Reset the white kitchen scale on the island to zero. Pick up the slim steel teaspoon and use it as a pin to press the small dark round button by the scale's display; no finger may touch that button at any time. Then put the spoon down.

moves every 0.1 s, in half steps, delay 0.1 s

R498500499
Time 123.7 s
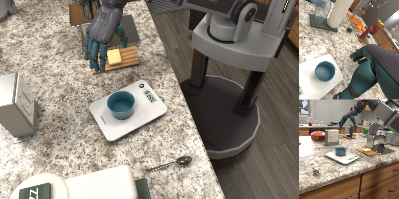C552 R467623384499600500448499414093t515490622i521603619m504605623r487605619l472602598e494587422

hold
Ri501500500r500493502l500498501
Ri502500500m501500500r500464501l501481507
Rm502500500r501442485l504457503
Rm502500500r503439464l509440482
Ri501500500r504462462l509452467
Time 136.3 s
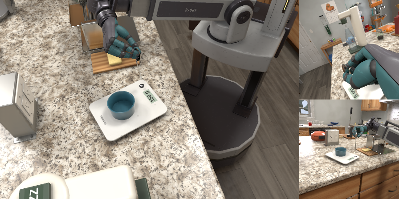C552 R482633398579549463464488407001t515540622i523558622m506554623r492529564l483531556e473622450

hold
R499506497
R500518500503500499500
R500528500506500501500
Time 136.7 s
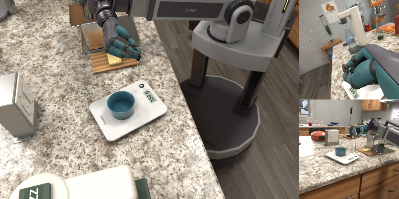C552 R482633398579549463464488407001t515540622i523558622m506554623r492529564l483531556e473622450

R498528499
R499520497504500500500
R499510497
hold
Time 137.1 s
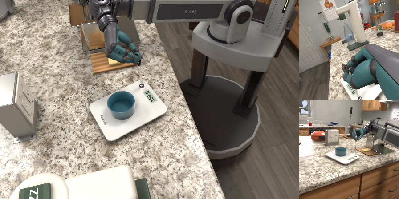C552 R482639398579550465464491407001t515540622i523558622m506554623r492529564l483531556e473625449

hold
hold
R498502499
R498504499
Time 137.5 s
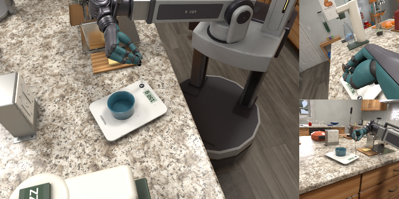C552 R482639398579550465464492407001t515540622i523558622m506554623r492529564l483531556e473626449

R498506499
R498506499
R498506499
R499506497
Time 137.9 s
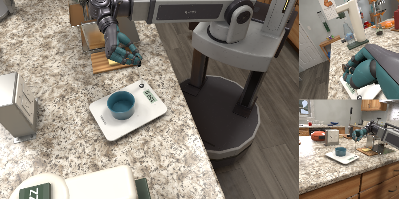C552 R482640398579550465464492407001t515540622i523558622m506554623r492529564l483531556e473626449

R501506498
R501506498
R498506499
R498506499
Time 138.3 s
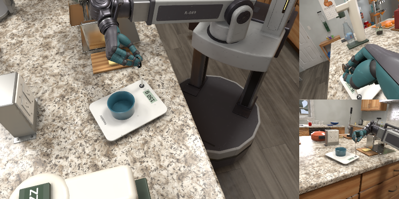C552 R482641398579550465464492407001t515540622i523558622m506554623r492529564l483531556e473627449

R498506499
R499506497
R499506497
R498500499
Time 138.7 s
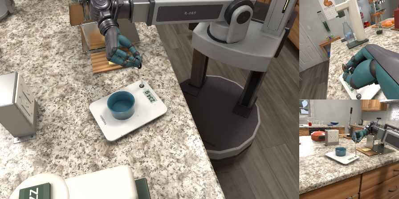C552 R482643398579550465464492407001t515540622i523558622m506554623r492529564l483531556e473628449

R498498499
Rt500510496m500491495
hold
hold
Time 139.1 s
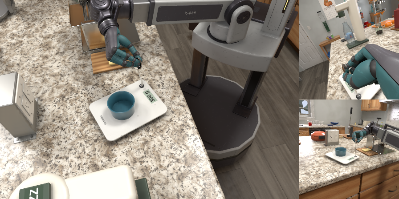C552 R482642398579550465464492407001t515540622i523558622m506554623r492529564l483531556e473628449

hold
R499492497
R499482497
R499474497
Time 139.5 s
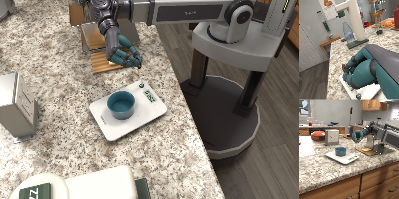C552 R482642398579550465464492407001t515540622i523557622m507554622r492529564l483531556e473628449

R498474499
R498476499
R499478497
R499482497
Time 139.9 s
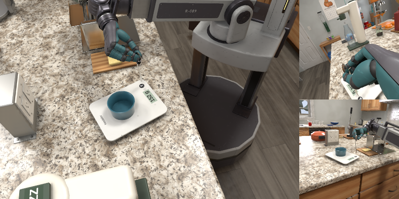C552 R482636398579550465464492407001t515540622i523557622m507554622r492529564l483531556e473623449

R499488497
R498494499
hold
hold
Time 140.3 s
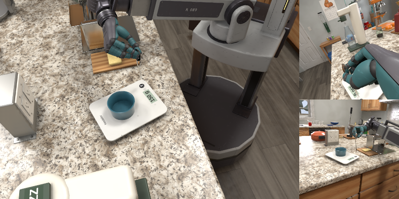C552 R482634398579550465464492407001t515540622i523557622m507554622r492529564l483531556e473621449

hold
hold
hold
hold
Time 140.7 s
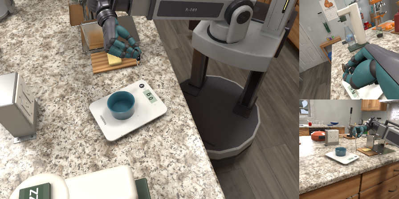C552 R482634398579550465464492407001t515540622i523557622m507554622r492529564l483531556e473621449

hold
hold
R511482492500498509500
R523464483499494518500
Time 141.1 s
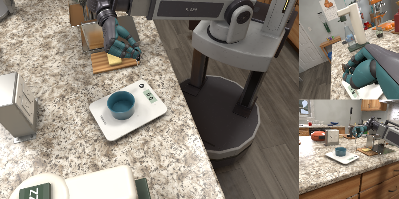C552 R482634398579550465464492407001t515540622i523557622m507554622r492529564l483531556e473621449

R534458466502492526500
R541462450501492532500t502512495m499491495
R544472440501490535500t501510496i499497499m499492496
R544484437501490535500t501511496m498491496
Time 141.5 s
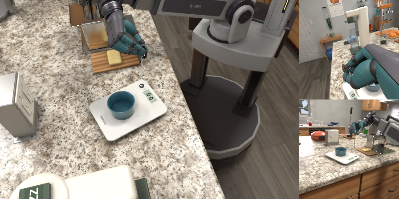C552 R489626392570564469471486405001t515540622i524557622m507553622r492529564l483531556e480610443

R543492435500490534500t501513495i499496499m498490495
R541500434499490536500t502515494i499495498
R539506433500490537500i499494498
R539512433500490537500
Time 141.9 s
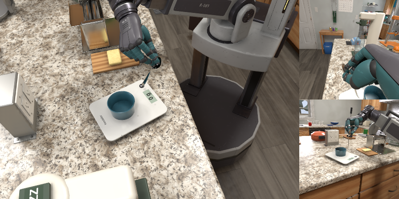C552 R498625378553581474483480403001t515540622i523558622m506553623r492529564l483531556e491603430

R538518432499492536500t501515494
R536524431500492534500
R533528431501490535500
R532532433500490537500
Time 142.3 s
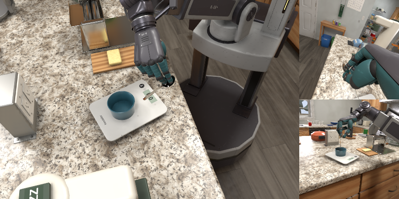C552 R505628364532592477496478403000t515540622i523558622m506553623r492529564l483531556e502601418

R529538434500490537500
R528544433500490537500
R525548434499490536500
R523552437499492536500
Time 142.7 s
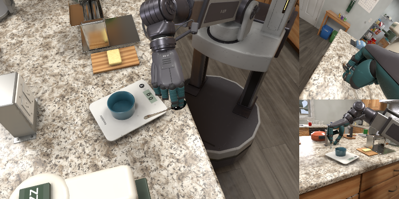C552 R511636350507598480510479403000t515540622i523558622m506553623r492529564l483531556e514604405

R520558438500492537500
R518566439500490537500
R512574441500490537500
R508580448500490534500
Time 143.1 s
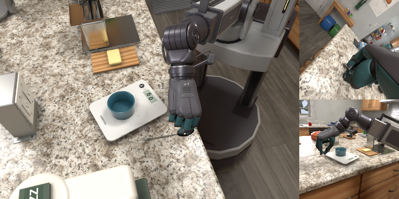C552 R516648337483596479522483404000t515540622i523558622m506553623r492529564l483531556e524613394

R504576459500492530500
R500568475499494522500
R498552487499496513500
R497538494
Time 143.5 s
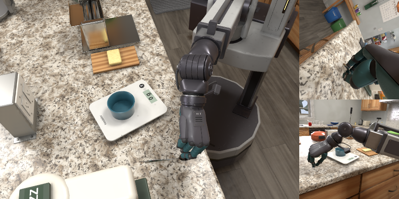C552 R517663328464590478531489405000t515540622i523558622m506553623r492529564l483531556e531625387

R497522496499500502500t500512495i500495499m500491495
Rt499509497i500496499m500492496
hold
R497500501i500497499
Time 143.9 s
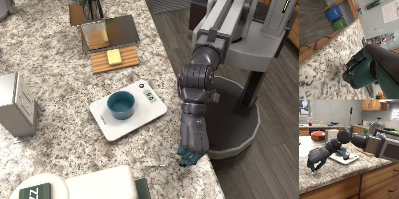C552 R516668327461589477532489406001t515540622i523558622m507553623r492529564l483531556e532630386

Rt500510496
hold
R497500501
hold
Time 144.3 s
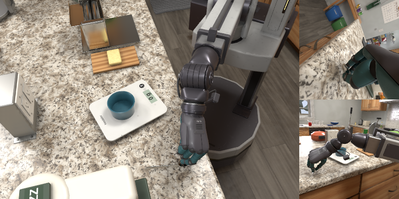C552 R516668327461589477532489406001t515540622i524558622m507553623r492529564l483531556e532630387

R497500501
hold
hold
R497502501
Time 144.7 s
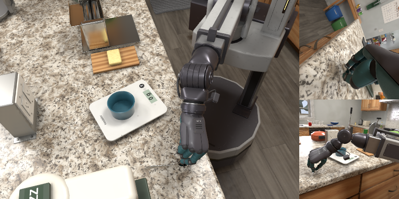C552 R516668327461589477532489406001t515540622i524558622m507553623r492529564l483531556e532630387

R497506501
R498508499
R498508499
R498508499
